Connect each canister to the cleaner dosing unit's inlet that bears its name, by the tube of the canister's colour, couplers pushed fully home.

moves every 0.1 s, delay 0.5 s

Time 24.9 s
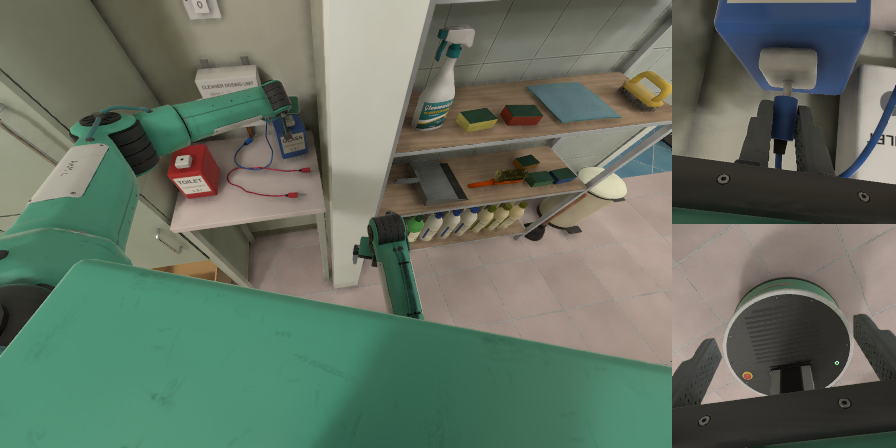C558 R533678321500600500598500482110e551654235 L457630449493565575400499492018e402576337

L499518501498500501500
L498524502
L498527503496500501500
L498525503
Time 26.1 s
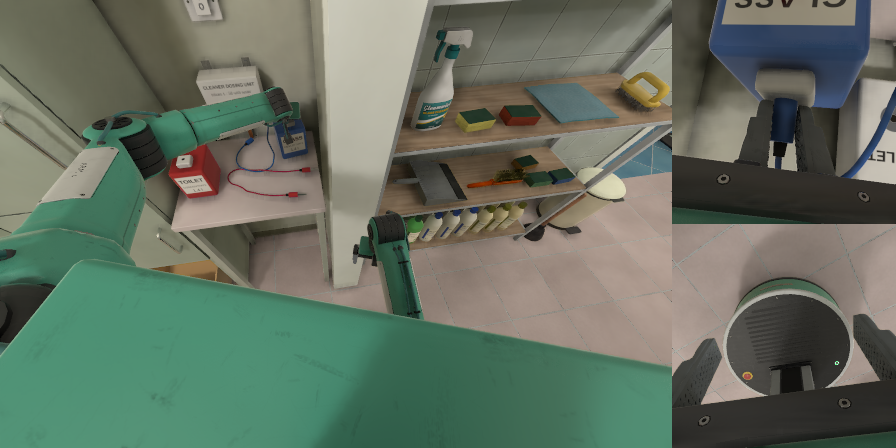C558 R533678323500600500598500482110e551654237 L457635451493565576400499493019e404579340

hold
L498518501
L499515501497500501500
L499509500498500500500
L500504499499500500500
L501500499
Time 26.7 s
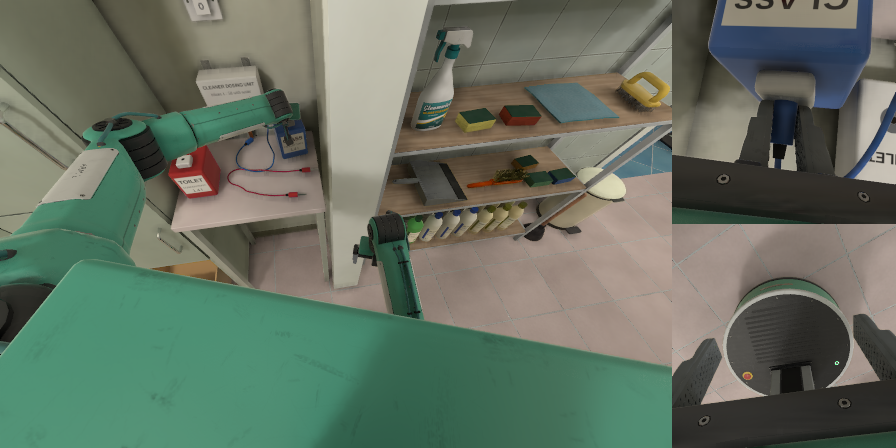C558 R533678323500600500598500482110e551654237 L457635451493564577400499492018e403579340

L501498498
hold
hold
L501497498500500500532
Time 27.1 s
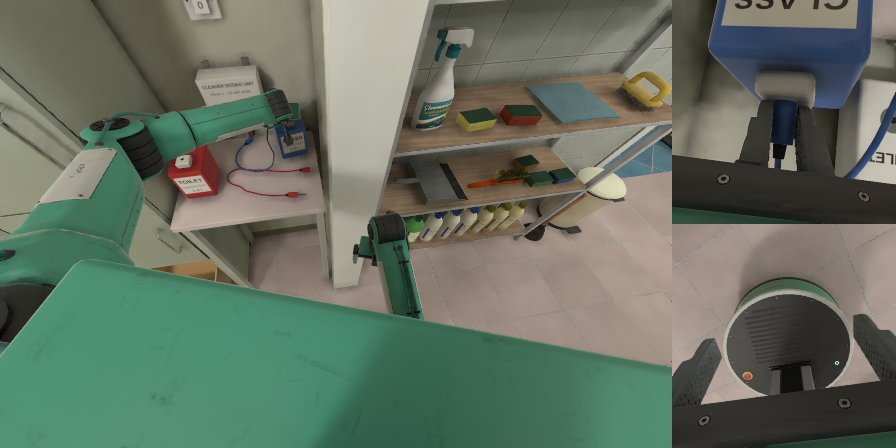C558 R534678322500600500598500482110e551654235 L457635449493564577400499492018e402579338

hold
hold
hold
hold
